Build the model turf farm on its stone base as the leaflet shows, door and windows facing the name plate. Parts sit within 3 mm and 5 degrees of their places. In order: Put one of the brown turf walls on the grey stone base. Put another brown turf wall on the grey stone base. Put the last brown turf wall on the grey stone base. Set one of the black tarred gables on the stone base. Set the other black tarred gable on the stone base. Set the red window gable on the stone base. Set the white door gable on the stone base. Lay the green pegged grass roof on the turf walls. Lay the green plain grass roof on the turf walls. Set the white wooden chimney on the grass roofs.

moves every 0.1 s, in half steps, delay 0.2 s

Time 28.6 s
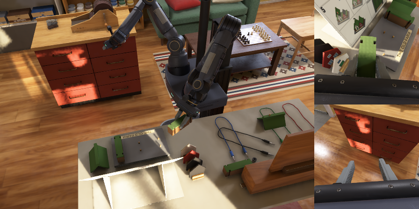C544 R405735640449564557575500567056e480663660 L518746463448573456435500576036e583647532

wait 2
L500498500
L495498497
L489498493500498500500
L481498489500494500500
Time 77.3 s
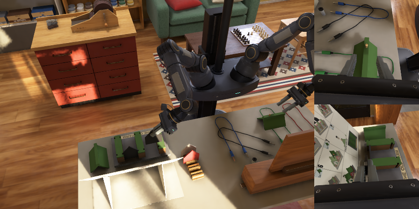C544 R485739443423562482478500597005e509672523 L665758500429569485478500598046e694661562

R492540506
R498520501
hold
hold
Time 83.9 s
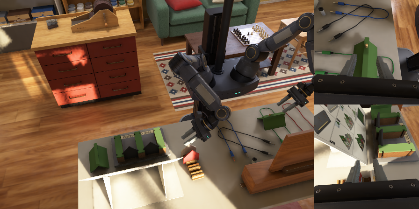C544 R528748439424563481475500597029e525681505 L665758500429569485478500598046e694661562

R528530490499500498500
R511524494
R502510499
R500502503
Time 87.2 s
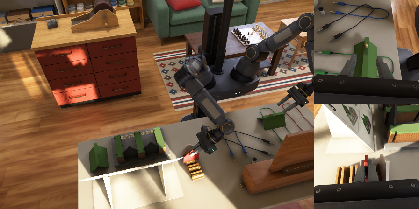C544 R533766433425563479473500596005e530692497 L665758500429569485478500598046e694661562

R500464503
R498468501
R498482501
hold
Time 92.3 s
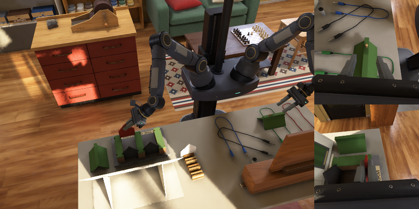C544 R449753466424563482477500597005e500668539 L665758500429569485478500598046e694661562

R501508502
R501510502e490510498
R501510502
R500510503
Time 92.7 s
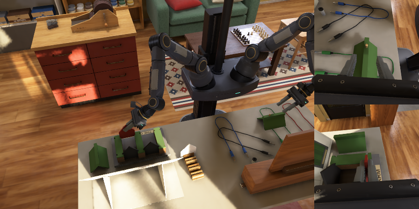C544 R449755466424563482477500597005e499670538 L665758500429569485478500598046e694661562

R500508503
R503508503
R503510503
R501510502
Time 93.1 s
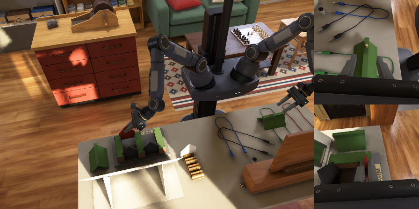C544 R449758466424563482477500597005e498671537 L665758500429569485478500598046e694661562

R501510502
R501508502
R500508503
R500508503
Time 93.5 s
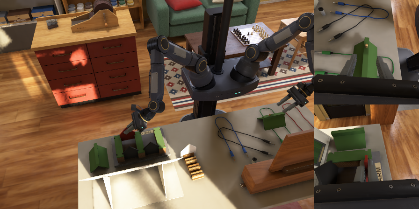C544 R449760466424563482477500597005e497673536 L665758500429569485478500598046e694661562

R501510502
R501510502
R501510502
R500508503
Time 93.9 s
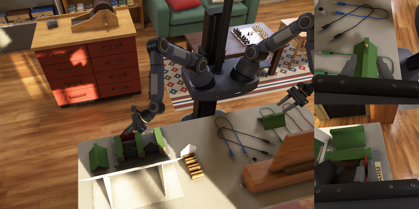C544 R449763466424563482477500597005e496674535 L665758500429569485478500598046e694661562

R500506503
hold
hold
R501498502
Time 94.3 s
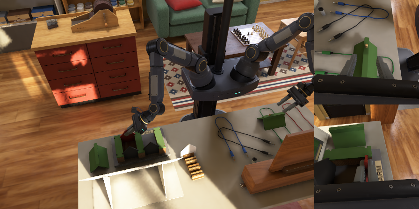C544 R449764466424563482477500597005e496675535 L665758501429569485478500598046e694661562

hold
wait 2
R500500503500500500521
hold
hold
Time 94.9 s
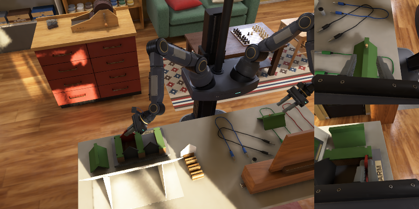C544 R449764466424563482477500597005e496675535 L665758500429569485478500598046e694661562

hold
hold
hold
R504492502
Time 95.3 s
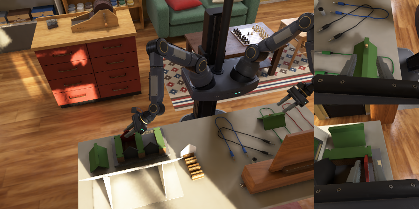C544 R449765466424563482477500597026e496675535 L665758500429569485478500598046e694661562

R514478504
R529466507
R548460512
R567460513
R584464515
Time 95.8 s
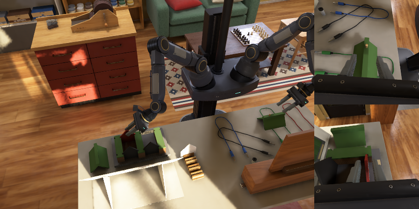C544 R452761467424563482477500597026e498672536 L665758500429569485478500598046e694661562

R592472516502500499500
R598480516
R602488515500500497503
R604492511e514496486
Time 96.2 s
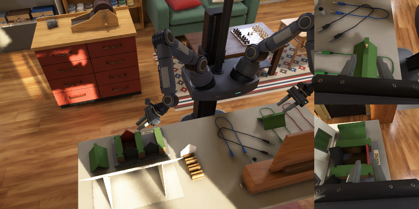C544 R469753469425563482477500597026e504665539 L665758500429569485478500598046e694661562

R603492504e511506476
R603494497
R601494485502498499500
R600492474
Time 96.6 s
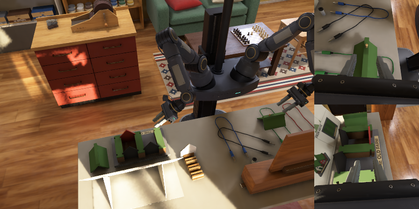C544 R492751472425564482476500597029e508663536 L665758500429569485478500598046e694661562

R595492462
R589492451499500498500
R584492445
R577496443e536540436
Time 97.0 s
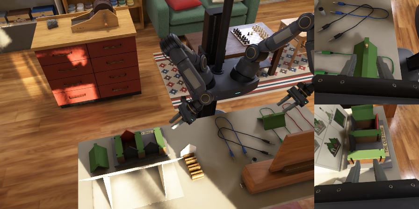C544 R513749466426564481475500597029e514667525 L665758500429569485478500598046e694661562

R571502441500498500500
R557510447
R542516456
R523526471499498498500
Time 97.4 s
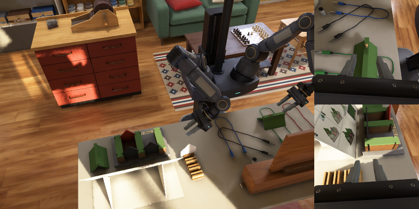C544 R531749453426565481475500597029e522675511 L665758500429569485478500598046e694661562

R507528484
R499514493
hold
hold
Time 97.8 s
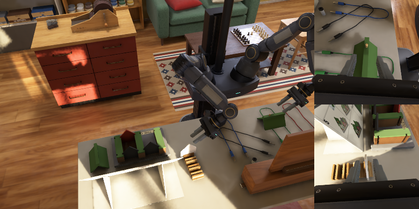C544 R537754446427565481474500597029e527681504 L665758500429569485478500598046e694661562

hold
hold
hold
R497500503
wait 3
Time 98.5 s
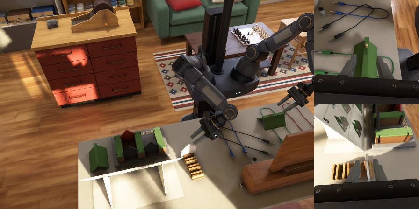C544 R537755445427565480474500597029e527682504 L665758500429569485478500598046e694661562

R490516498500498500500
R479534496
R472544494500498500500
R473544496500498500500
R481536495
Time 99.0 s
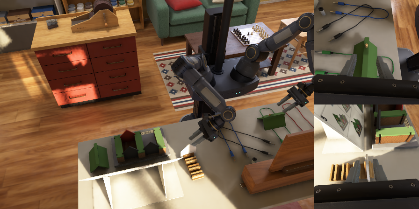C544 R535758445427565480473500596029e526683503 L665758500429569485478500598046e694661562

R486526498
R492512499
hold
hold
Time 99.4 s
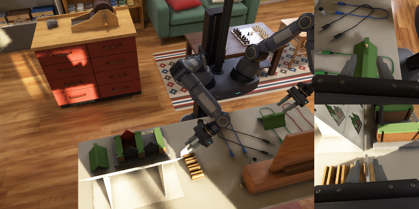C544 R530767443427565479473500596029e524687502 L665758500429569485478500598046e694661562

R500498503500500500471
hold
hold
hold
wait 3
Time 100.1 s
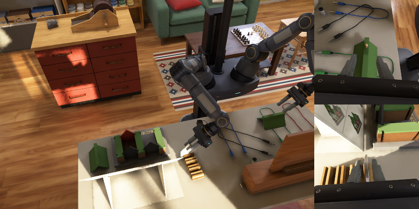C544 R530767443427565479473500596016e524687502 L665758500429569485478500598046e694661562

hold
R501496502
R501488502
R500478503
R498470501
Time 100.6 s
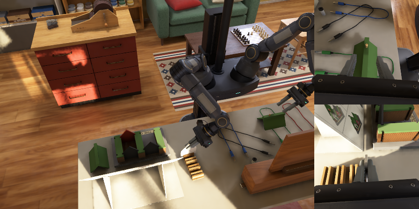C544 R530767443427565479472500596005e524687502 L665758500429569485478500598046e694661562

R498464501e493490508
R500464503
R500470503
R501482502
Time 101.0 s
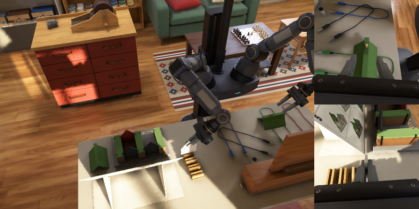C544 R530760443427565479472500596005e524685503 L665758500429569485478500598046e694661562

hold
R498498501
hold
R498494501
R495478504
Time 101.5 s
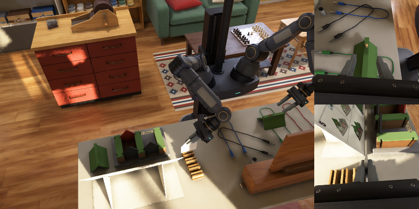C544 R530757443427565479473500596005e523683505 L665758500429569485478500598046e694661562

R488460510
R469452519
R453454528
R432462537500502500500
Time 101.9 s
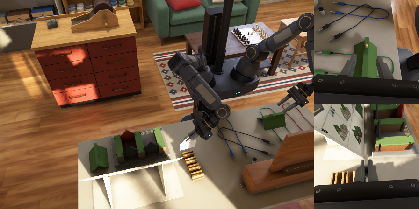C544 R528752444427565479472500596005e522680507 L665758500429569485478500598046e694661562

R420474544500504500500
R412482547
R412490550500502500500
R412496550500504500500
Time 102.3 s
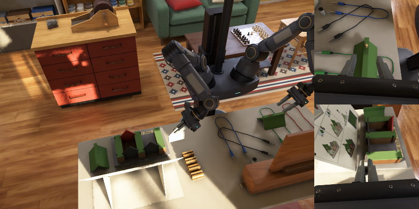C544 R512744453427565480474500597005e515671519 L665758500429569485478500598046e694661562

R411500549
R415502548502502499500e481482553
R417506546500502500500e483486549
R427510540500502500500
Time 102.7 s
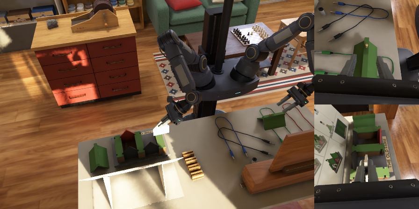C544 R493744463427565482476500597005e510664533 L665758500429569485478500598046e694661562

R444514532500502500500
R460520524
R475522517
R488514510
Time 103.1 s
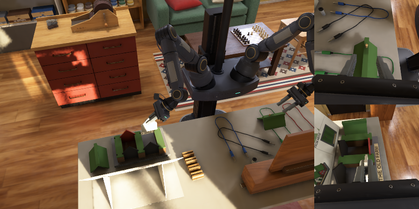C544 R478747471426566483477500597005e507661541 L665758500429569485478500598046e694661562

hold
hold
hold
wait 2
R501498502
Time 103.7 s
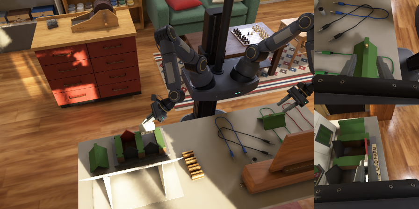C544 R476750472426566483477500597005e506662542 L665758500429569485478500598046e694661562

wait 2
R501500502
R501504502
R501506502
R500508500
R501510502
R500510503
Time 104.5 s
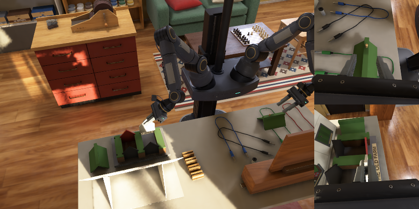C544 R476751472426565483477500597005e506662541 L665758500429569485478500598046e694661562

R501510502
R501510502
R501510502
R500510503
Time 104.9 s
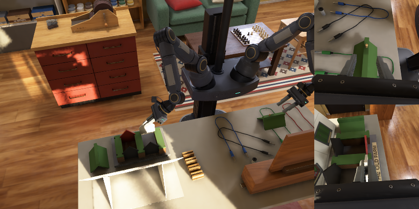C544 R476753472426565483477500597005e505664540 L665758500429569485478500598046e694661562

R500510503
R500510503
R500510503
R501508502
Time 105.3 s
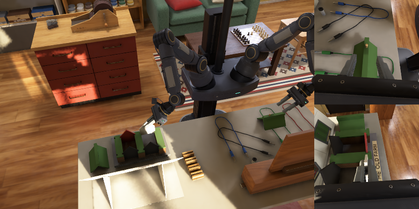C544 R476756472426566483477500597005e504665538 L665758500429569485478500598046e694661562

R501508502
R500510503
R500510503
R501510502
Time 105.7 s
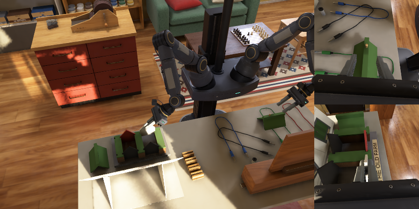C544 R476758472426565483477500597005e504666537 L665758500429569485478500598046e694661562

R501510502
R501510502
R500510503
R500508503
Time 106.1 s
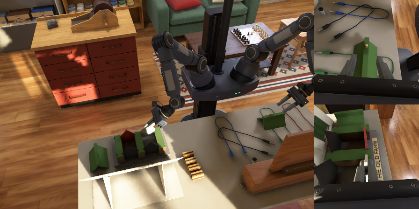C544 R476761472426565483477500597005e503668536 L665758500429569485478500598046e694661562

R500508503
R501510502
R500510500
R500506500
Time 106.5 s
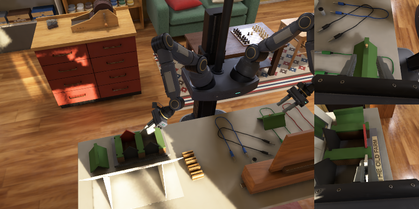C544 R476763472426565483477500597005e502669534 L665758500429569485478500598046e694661562

R500506503
hold
hold
R498500501
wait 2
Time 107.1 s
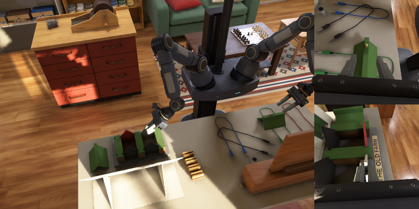C544 R476764472426565483477500597005e502670534 L665759501429569485478500598046e694661562

hold
R500498503
hold
hold
hold
R501498502500500500521
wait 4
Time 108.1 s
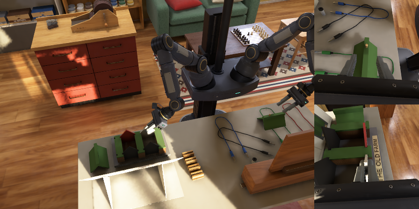C544 R476764472426565483477500597005e502669534 L665758500429569485478500598046e694661562

hold
hold
R505488503
R511474504
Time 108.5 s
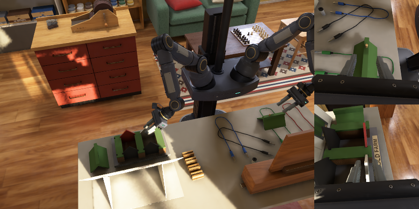C544 R476764472426565483477500597026e502669534 L665758500429569485478500598046e694661562

R517458505 L493512501
R519442508 L479528496
R521434507 L472538494
R519430505 L473544496
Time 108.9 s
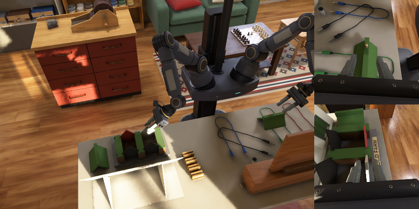C544 R478759472426565483477500597026e504666536 L664760500429569485478500598046e694662562

R515434506 L476540496
R511446504 L485530497
R505466503 L492516499
hold
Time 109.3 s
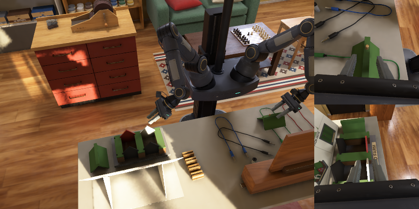C544 R482744473426565483477500597026e510658544 L658769499429569485478499598046e695666555

R500498503 L500500503
L500500503500500500460
L501498502500500500460
L501498502500500500460
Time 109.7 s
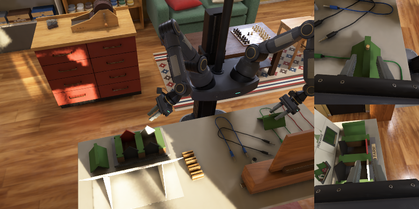C544 R483740474426566483477500597026e512657546 L657771499429569485478500598046e696667554

hold
L500500503500500500467
hold
L501498502
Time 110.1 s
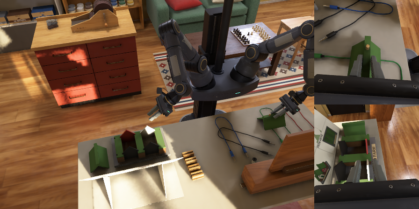C544 R483740474426565483477500597026e512657546 L657771499429569485478499598016e696667554

L500490500
L500478500
L500466503
L500462503
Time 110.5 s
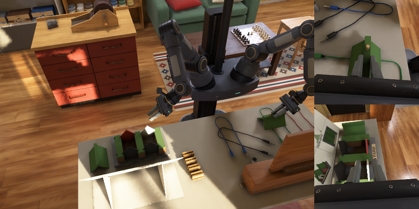C544 R483740474426565483477500597026e512657546 L657770498429569485478499598015e696667554

L500474503
L501488502
hold
hold
